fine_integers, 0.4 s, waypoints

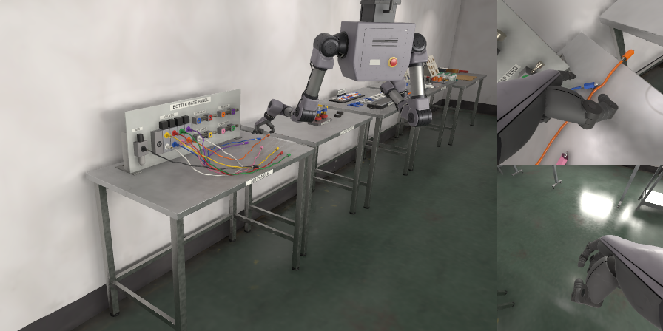R 267 -391 217, 53 -9 -84, -64 -69 -33, 12, tips 15 28 108, 23 65 109, 5 43 74, -11 40 66, -27 38 60. L 495 386 42, -7 -6 -100, -77 -63 9, 45, tips 64 -29 97, 29 -134 107, 5 -44 74, -11 -40 66, -27 -38 60. Base. Camera -1803 998 764, 91 -21 -36, -21 -98 2
26744,-39136,21712,-26499,11620,-8138,1154,1523,2768,10792,2254,6506,10917,500,4340,7391,-1132,4024,6589,-2709,3785,5955,49462,38611,4166,27638,-13049,-511,4486,6431,-2898,9737,2914,-13418,10705,500,-4351,7419,-1132,-4027,6626,-2711,-3796,5993,0,0,0

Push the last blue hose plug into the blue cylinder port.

26824,-39101,21666,-26497,11621,-8139,1208,1528,2775,10791,2266,6596,10934,500,4309,7344,-1154,4012,6490,-2737,3783,5909,53247,41878,5166,27365,-11923,2718,2217,1528,-2860,10842,2437,-8676,12173,500,-4353,7390,-1154,-3958,6577,-2740,-3800,5948,-16,19,2
